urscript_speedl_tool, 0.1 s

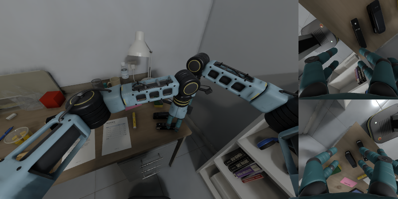R 187 380 386, 0 100 0, -44 0 -90, 50, tips 19 -33 131, 19 33 131, -19 33 131, -19 -33 131. L 119 401 282, 0 100 0, 46 0 89, 49, tips 19 33 130, 19 -33 131, -19 -33 131, -19 33 131. Base. Head 0 42. Camera 542, 0 67 74, 100 0 0

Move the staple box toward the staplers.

speedl(in_tool([0.000, 0.000, 0.000, 0.00, 0.00, 0.00]), a=5) # right
rq_move(139) # right
set_thumb([0.000, 0.000, 0.000]) # right
set_index([0.000, 0.000, 0.000]) # right
set_middle([0.000, 0.000, 0.000]) # right
set_ring([0.000, 0.000, 0.000]) # right
speedl(in_tool([0.000, 0.000, 0.000, 0.00, 0.00, 0.00]), a=5) # left
rq_move(141) # left
set_thumb([0.000, 0.000, 0.000]) # left
set_index([0.000, 0.000, 0.000]) # left
set_middle([0.000, 0.000, 0.000]) # left
set_ring([0.000, 0.000, 0.000]) # left
set_base([0.000, 0.000, 0.00])
set_head([0.00, 0.00])
